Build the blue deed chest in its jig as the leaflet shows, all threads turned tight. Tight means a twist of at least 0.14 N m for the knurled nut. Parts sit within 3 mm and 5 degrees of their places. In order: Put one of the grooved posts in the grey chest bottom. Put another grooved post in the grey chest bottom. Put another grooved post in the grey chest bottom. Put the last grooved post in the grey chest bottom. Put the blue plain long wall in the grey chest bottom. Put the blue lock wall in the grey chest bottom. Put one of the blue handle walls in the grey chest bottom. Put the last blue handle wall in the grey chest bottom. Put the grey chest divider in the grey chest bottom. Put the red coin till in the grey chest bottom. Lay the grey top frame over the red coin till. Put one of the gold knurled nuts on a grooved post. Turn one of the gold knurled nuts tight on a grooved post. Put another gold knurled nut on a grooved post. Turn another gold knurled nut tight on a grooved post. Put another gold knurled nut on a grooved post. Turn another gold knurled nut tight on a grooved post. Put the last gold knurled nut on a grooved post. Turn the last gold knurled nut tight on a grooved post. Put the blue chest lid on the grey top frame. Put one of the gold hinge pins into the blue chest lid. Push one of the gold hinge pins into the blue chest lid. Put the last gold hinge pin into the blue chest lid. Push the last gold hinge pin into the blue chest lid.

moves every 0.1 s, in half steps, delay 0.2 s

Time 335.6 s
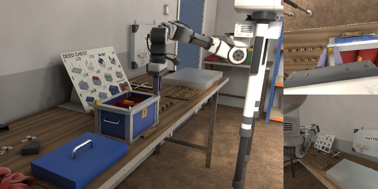C516 R523579518501600501445501416019e546520605

R497502500501610502500
R497502500501602502500e509478498
R498502501501564502500
R498500501501524502500
hold
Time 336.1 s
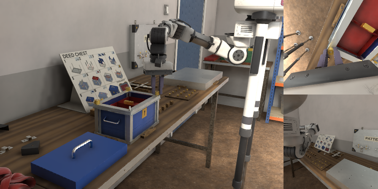C516 R523579518501600501401501490019e547516605

hold
R498502501500500500510
hold
hold
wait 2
R500500500
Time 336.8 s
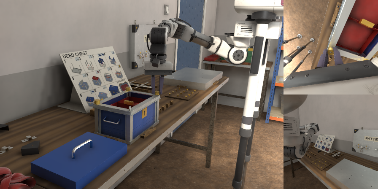C516 R523579518501600501400501492028e547516605

R500498500500492500500
R500500500500452500500
R500500500500410500500e494516502
R502500499499392498500
R502500499499388498500e493520501
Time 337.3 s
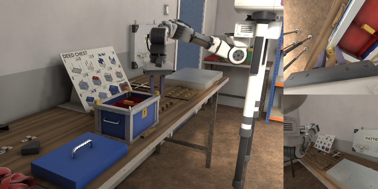C516 R523579518501600501409501459029e547518605

R500502500500388500500
R499500498500388500500e496518501
R500500500500388500500
R500498500500386500500e496516501
R500500500500386500500
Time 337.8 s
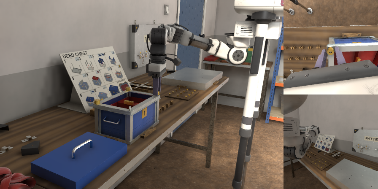C516 R523579518501600500491500400029e545524605

R500500500499388498500e496514501
R500502500500388497500
R500500500500388500500e496514498
R500500500500388500500
R500500500500386500500e497512497
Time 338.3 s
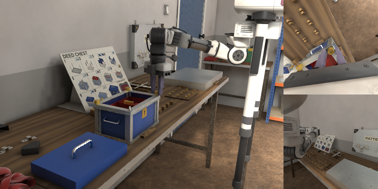C516 R523579518501600500582499443029e544528606

R500500500500386500500
R500500500500388500500e499508498
R500500500500388500500
R500500500500388500500e498510501
R500500500500388500500
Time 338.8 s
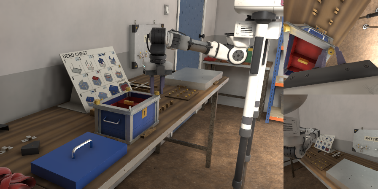C516 R523579518501600500590499544029e543532605

R500500500500386500500e499508498
R502500499500386500500
R500500500500388500500e499508498
R500502500499388498500
R500500500499388498500e499506498
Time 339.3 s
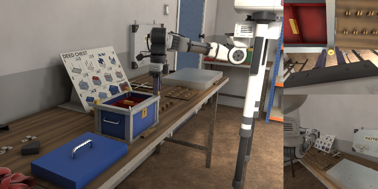C516 R523579518501600501506499600029e543535605

R500500500500388500500
R500500500500394500500
R500500500500434500500e500500500
R500500500500476500500
hold
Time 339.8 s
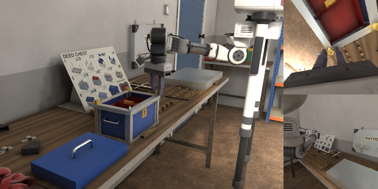C516 R523579518501600500425500566029e542537605

hold
hold
hold
R500500500500500500471
hold
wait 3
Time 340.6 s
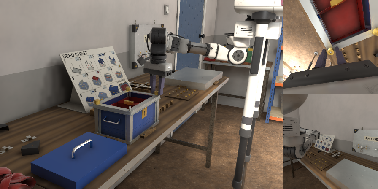C516 R523579518501600500423500564019e542536605

hold
R500500500500526500500
R500500500500570500500
R500500500500602500500e500496500
R500500500500612500500
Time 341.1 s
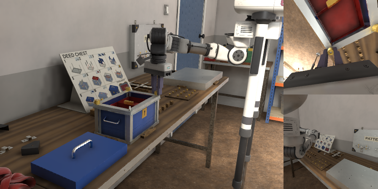C516 R523579518501600500441500581019e542536605

R500500500501612502500e502488499
R500500500501612502500
R500500500500614500500e501488502
R500500500500614500500
R499500498500612500500e503486503
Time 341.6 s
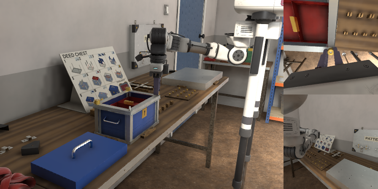C516 R523579518501600500541499591019e543534605

R499500498500612500500
R499500498501614502500e503488500
R499500498501614502500
R499500498500612500500e503486500
R499500498500612500500
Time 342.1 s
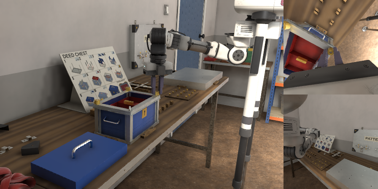C516 R523579518501600501600499509019e543531605

R499500498500614500500e504482502
R497500497501614502500
R497502497501612502500e504484499
R497502497500612503500
R497502500500614503500e504484502
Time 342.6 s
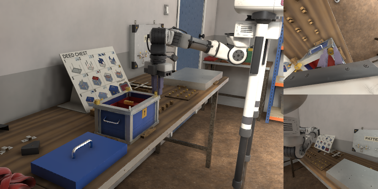C516 R523579518502600501557500418019e544527605

R497502500498614501500
R497502500498612501500e504480499
R497502500501612502500
R497502500501614502500e507478499
R497502500501614502500
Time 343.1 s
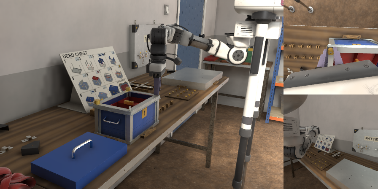C516 R523579518501600500456501410019e545523605

R497502500501614502500e507478496
R497502500501612502500
R498502501501588502500e509478498
R498502501500544500500
hold
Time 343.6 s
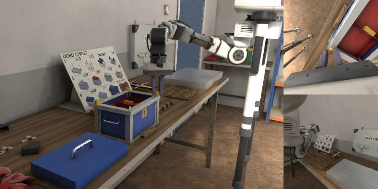C516 R523579518501600500401501487019e547517605

hold
R498502501500498500510
hold
hold
hold
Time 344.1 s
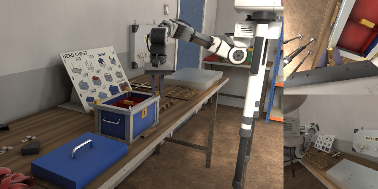C516 R523579518501600500400501492019e547517605

hold
hold
R502498499500492500500
R502498499500454500500
R500500500500412500500
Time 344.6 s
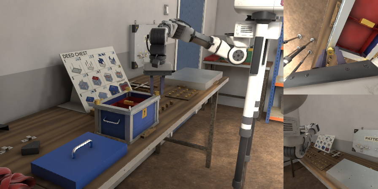C516 R523579518501600500401501490029e547517605

R498500501500392500500e493520501
R500500500500388500500
R502500499500386500500e496514501
R500502500500386500500
R500500500499388498500
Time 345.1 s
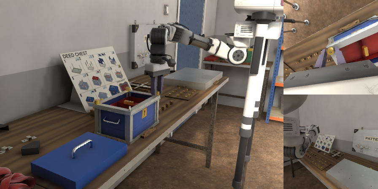C516 R523579518501600501451501413029e545522605

R499500498499388498500e496516501
R500500500500388500500
R500500500500388500500
R500500500500388500500e496514498
R500500500500386500500
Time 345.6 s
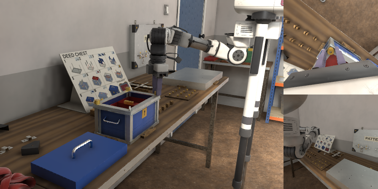C516 R523579518501600500551500414029e544528606

R500500500500386500500e497514500
R500502500500388500500
R500500500500388500500e499508498
R500500500500388500500
R500498500500388500500e499508498
